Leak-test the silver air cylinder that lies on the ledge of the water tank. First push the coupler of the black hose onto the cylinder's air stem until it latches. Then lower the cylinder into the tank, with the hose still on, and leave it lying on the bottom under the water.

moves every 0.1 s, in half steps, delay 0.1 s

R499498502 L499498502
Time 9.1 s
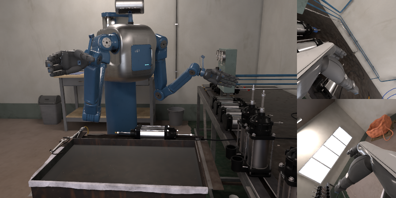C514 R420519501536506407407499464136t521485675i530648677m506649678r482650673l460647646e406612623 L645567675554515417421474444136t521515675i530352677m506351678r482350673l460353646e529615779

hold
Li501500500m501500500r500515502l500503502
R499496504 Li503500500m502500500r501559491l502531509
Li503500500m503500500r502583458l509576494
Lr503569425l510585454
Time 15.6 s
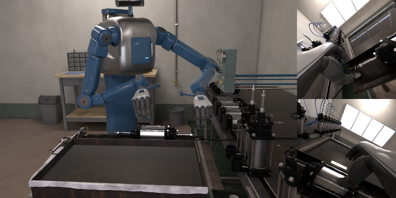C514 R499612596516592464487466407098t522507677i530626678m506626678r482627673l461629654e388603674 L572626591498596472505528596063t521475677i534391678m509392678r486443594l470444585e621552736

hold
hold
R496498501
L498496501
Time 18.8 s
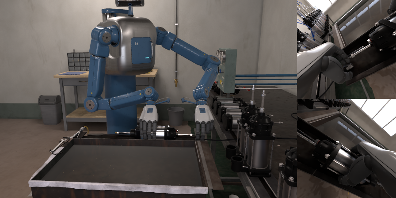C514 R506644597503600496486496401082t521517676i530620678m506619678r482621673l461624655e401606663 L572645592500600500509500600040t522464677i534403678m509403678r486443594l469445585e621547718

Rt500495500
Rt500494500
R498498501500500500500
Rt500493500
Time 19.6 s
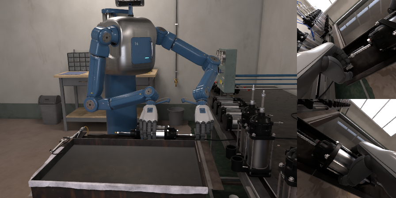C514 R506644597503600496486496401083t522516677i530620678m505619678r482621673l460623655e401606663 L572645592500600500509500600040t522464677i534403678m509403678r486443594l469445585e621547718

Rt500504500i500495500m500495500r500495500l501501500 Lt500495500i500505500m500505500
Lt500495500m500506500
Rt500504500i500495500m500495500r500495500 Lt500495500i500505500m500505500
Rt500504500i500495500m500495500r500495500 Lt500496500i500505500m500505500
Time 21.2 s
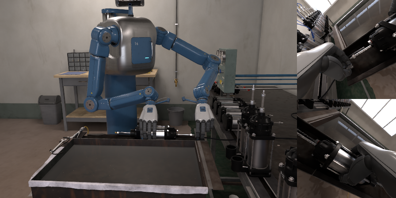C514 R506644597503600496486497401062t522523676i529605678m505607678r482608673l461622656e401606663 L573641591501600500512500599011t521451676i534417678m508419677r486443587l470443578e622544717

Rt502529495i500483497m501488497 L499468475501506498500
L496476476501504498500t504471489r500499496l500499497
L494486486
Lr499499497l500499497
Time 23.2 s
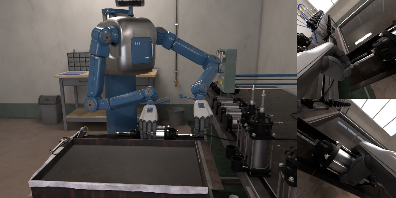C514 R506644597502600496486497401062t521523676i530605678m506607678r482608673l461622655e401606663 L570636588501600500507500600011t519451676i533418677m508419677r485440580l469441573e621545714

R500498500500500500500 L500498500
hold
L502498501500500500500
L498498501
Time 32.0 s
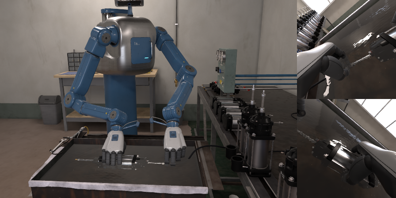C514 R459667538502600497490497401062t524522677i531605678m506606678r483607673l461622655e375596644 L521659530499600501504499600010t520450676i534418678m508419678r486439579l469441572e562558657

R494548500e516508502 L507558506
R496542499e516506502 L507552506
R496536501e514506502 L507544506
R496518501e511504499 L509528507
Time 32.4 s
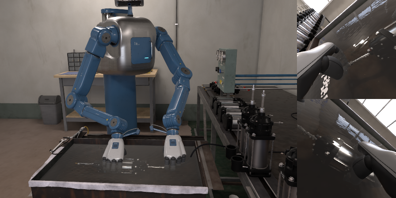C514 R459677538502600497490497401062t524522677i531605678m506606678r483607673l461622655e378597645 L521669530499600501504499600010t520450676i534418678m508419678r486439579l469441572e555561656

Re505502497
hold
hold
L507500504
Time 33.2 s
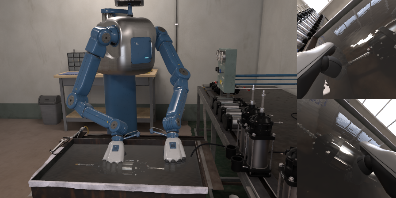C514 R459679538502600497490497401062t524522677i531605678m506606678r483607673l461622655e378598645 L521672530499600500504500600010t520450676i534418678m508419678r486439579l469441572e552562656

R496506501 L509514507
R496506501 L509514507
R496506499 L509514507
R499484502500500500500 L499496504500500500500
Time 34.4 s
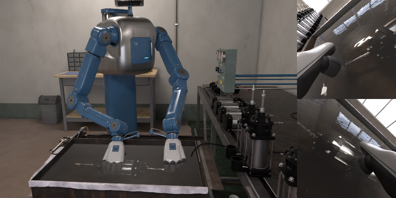C514 R459678538500600496491496401062t524522677i531605678m505606678r482606673l461622655e378598646 L520672529499600500504500600010t520450676i533418678m508419678r486439579l469441572e551562656

R501494502 L500500506
hold
hold
R501508502t500532494 Lt504471489i498514495m500515492
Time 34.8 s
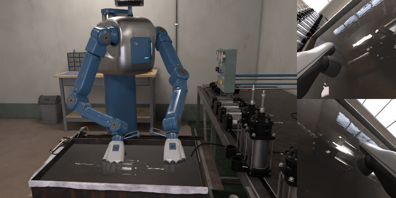C514 R459678538500600497491497401062t524522677i531605678m505606678r482606673l461622655e379598645 L520672529499600500504500600010t520450676i533418678m508419678r486439579l469441572e551562656

Rt499523496i499490498m501495498r500501500l500501500 Lt504479493i498509497m500509495r500501502l501501502
Rt498504500i499505500m501507500r500508500l500502500 Lt502497498i499497499m500497498r500503508l502503504
Rt498489500i500517500m500511500r500509501l501500501 Lt501510500i500490500m500489499r500502507l501503510
R499492502t498485500i500517500m500512500r500510500l501501500 Lt501513501i500488500m500487500r500502511l500502506
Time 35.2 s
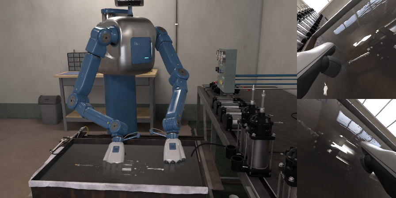C514 R459680538501600496490496401070t522521677i530613678m506613678r482614673l461625655e379598646 L520672529499600500504500600016t521451675i533413677m509415677r486442586l470444578e551562656

Rt499485499i500514499m500514499r500511500l500503499 Lt500515502i500489501m500487501r500501509l500501505
Rt499490499i500508499m500512499r500512499l499503499 Lt500510501i500492501m500491501r500502507l500500505
Rm500509500r500510499l500501500 Lt500506500i500496500r500500505l501500505
Rm500504500l499502499 Ll501500505
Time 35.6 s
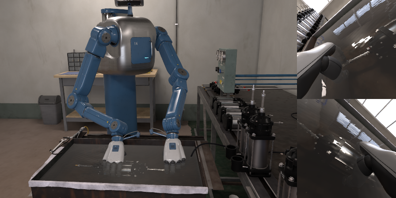C514 R459679537501600496491496401102t521505676i530628677m506628677r482628673l462625655e379598645 L520672529499600500504500600044t521466677i534401678m509401678r486444596l470445585e551562656

Rt500500501m500501500l499504499 Lt500500499m500501500l501500503
Rt501501501i499499500m500499500r500499500 Lt500499500i500501500
Rt501503501i499498501m500497501r500498500 Lt500498500i500502500m500503500r500500499
Rt501503500i500497500m500496500r500497500l499503499 Lt500497500i500503500r500500498l501500499
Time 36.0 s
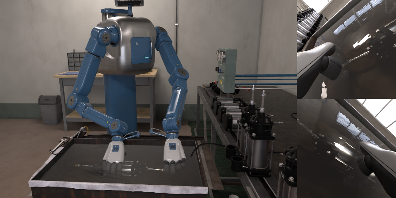C514 R459679538501600496491496401101t521505677i529627678m506628678r482629672l461628655e379598646 L520672529499600500504500600043t521466677i533402678m509402678r486443597l470445588e551562656

Rt500503500i500497500m500496500r500497500 Lt500497500m500503499
R499502504t500498500i500502500m500502500r500501500l499506498 Lt500500501i500499500m501499499r500499498l500500498
R499492504501502496500l499507497 L503488505t500501500r500499498
R497476503t500497500i500504500r501503500 L502470507t500502500i500497500m500497500l500500498
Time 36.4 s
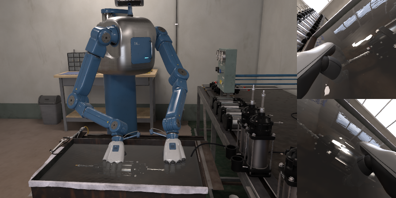C514 R459678537502600496490496401101t521505677i529628678m506628678r482629672l460632653e379598646 L520672529499600500504500600041t521465677i534403678m510403677r486443595l470445586e551562656

R497452503t500498500i500502500m500502500l500504498 L505442505r499500498
R499426504m500501500l500504498 L503422505500500500500m500499501
R498412506498500499500i501500501e479488488 L501406504498500499500
R498408508496500499500r499500501l499502499e476488489 L498404506496500501500r500500501e558474508
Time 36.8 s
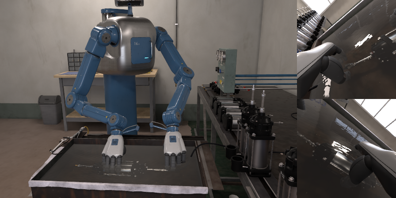C514 R459665537503600495489496401105t521503677i530630678m506630678r483630672l462630654e375596646 L521658530500600498503502600044t521466677i534401678m509401678r485443593l470445585e563559659

R497408510490500497500t500501500m500499500r499499501l499501500e475488499 L498404508489500501500i500501500m500501500e560478515
R499406512485500496500i500499500 L499406510485500502500t500499500
R496412515479498494500r500499500 L500412515479502500500
R495418517473498492500t500501500m500499500 L501418517473502501500
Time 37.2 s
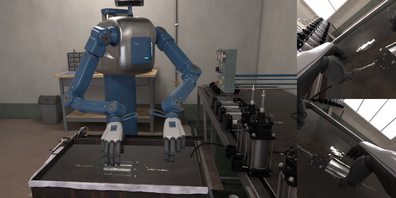C514 R458647538506599485489485402104t521504677i530629679m506629678r482629673l461631654e369594649 L521640531500599487503513599043t521465677i533402678m509401678r486443594l470445585e576557665

R495430517471500492500e476494547 L499426518469500499500
R497436518469500491500e481496551 L499434518468500501500
R497442518469500491500e487496554 L498440516466500501500
R497442518469500491500e491496560 L500444515467502499500
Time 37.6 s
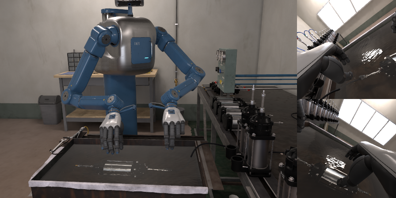C514 R458633540512593465488466407103t521505677i530629679m506628678r482629673l461631654e365593660 L521625533499594466503534594042t521465677i533402678m509402678r486443594l470445585e583564676

R495442517467500491500e495498561 L499444516467502499500
R495442517467500491500e499498562 L500440515466500501500
R495444517467500491500e505500564 L499444516466500501500
R498444516470500489500e511500563 L498444516467500499500
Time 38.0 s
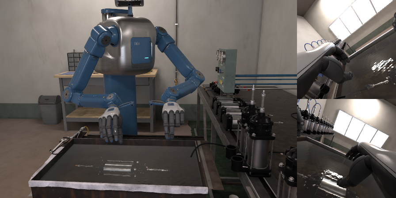C514 R457620542517582445485447416103t521505677i530629679m506628678r482629673l461631654e364592673 L521613534499584446504554584042t521465677i533402678m509402678r486443594l470445585e584573688

R498454514474500490500e514502554 L500454515473500499500
R497464512479500494500e513502541 L499462510477500500500
R498480508487500496500e510502524 L500476506485500500500
R499492504
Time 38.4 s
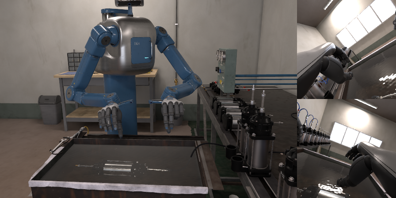C514 R457612543521573434483437425103t521505677i530629679m506628678r482629673l461631654e366592682 L521605536499575434504566575042t521465677i533402678m509402678r486443594l470445585e581579695

hold
hold
hold
hold
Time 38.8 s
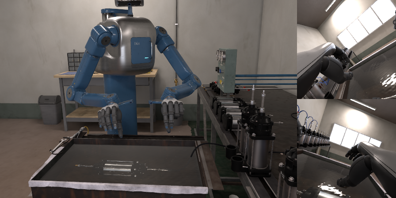C514 R457612543521572434482436425103t521505677i530629679m506628678r482629673l461631654e366592682 L521605536499575433504567575042t521465677i533402678m509402678r486443594l470445585e581580695

hold
R501498504 L501496502
hold
R501496504
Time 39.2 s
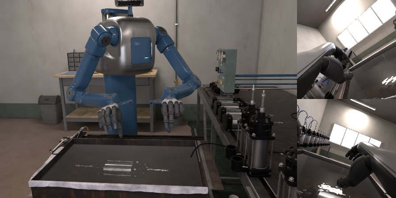C514 R457612543521572434482436425103t521505677i530629679m506628678r482629673l461631654e366592682 L521605536499575433504567574042t521465677i533402678m509402678r486443594l470445585e581580695

hold
hold
hold
R501498502
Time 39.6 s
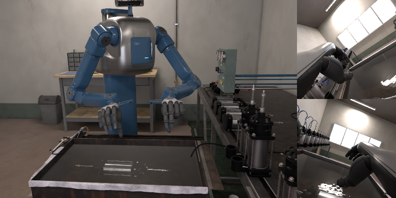C514 R457612543521572434482436425103t521505677i530629679m506628678r482629673l461631654e366592682 L521605536499575433504567574042t521465677i533402678m509402678r486443594l470445585e581580695

hold
hold
hold
hold
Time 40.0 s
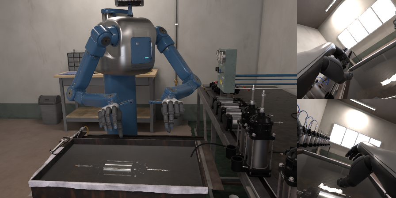C514 R457612543521572434482436425103t521505677i530629679m506628678r482629673l461631654e366592682 L521605536499575433504567574042t521465677i533402678m509402678r486443594l470445585e581580695

hold
hold
hold
hold
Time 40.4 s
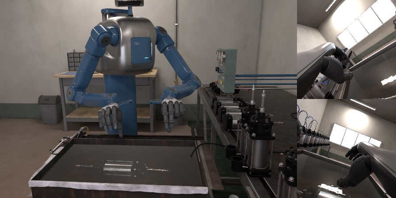C514 R457612543521572434482436425103t521505677i530629679m506628678r482629673l461631654e366592682 L521605536499575433504567574042t521465677i533402678m509402678r486443594l470445585e581580695

hold
hold
hold
hold
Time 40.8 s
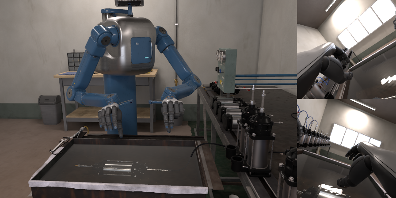C514 R457612543521572434482436425103t521505677i530629679m506628678r482629673l461631654e366592682 L521605536499575433504567574042t521465677i533402678m509402678r486443594l470445585e581580695

hold
hold
hold
hold
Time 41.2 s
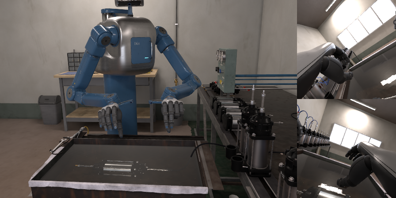C514 R457612543521572434482436425103t521505677i530629679m506628678r482629673l461631654e366592682 L521605536499575433504567574042t521465677i533402678m509402678r486443594l470445585e581580695

hold
hold
hold
hold
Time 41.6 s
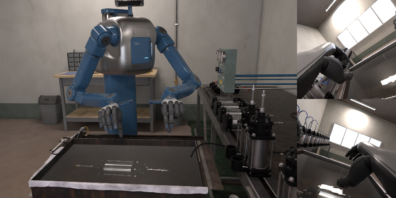C514 R457612543521572434482436425103t521505677i530629679m506628678r482629673l461631654e366592682 L521605536499575433504567574042t521465677i533402678m509402678r486443594l470445585e581580695

hold
hold
hold
hold
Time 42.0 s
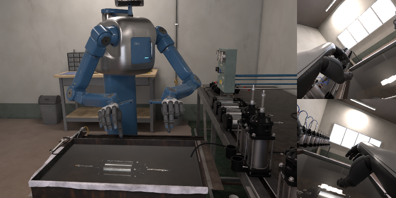C514 R457612543521572434482436425103t521505677i530629679m506628678r482629673l461631654e366592682 L521605536499575433504567574042t521465677i533402678m509402678r486443594l470445585e581580695

done
